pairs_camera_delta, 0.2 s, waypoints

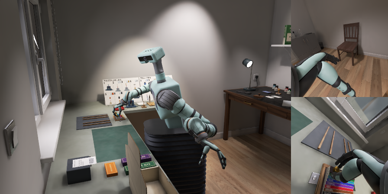R -250 158 1908, -4 97 23, -99 -7 11, 21, tips 12 23 104, 20 57 105, 5 56 106. L 296 303 967, -16 93 -33, -94 -4 34, 81, tips 13 10 103, 18 -89 104, 3 -90 105. Base. Camera 649, -2 -97 -24

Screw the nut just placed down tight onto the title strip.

R: position x=+0 y=-1 z=+0 rotation rx=+0.4 ry=-16.0 rz=-3.8 grip=-1 thumb thumb_x=+0 thumb_y=+0 thumb_z=+0 index index_x=+0 index_y=-1 index_z=+0 middle middle_x=+0 middle_y=+0 middle_z=+0 | L: position x=+0 y=+0 z=+0 thumb thumb_x=+0 thumb_y=+0 thumb_z=+0 index index_x=+0 index_y=+0 index_z=+0 middle middle_x=+0 middle_y=+0 middle_z=+0 | base forward=+0 left=+0 turn_left=+0.0
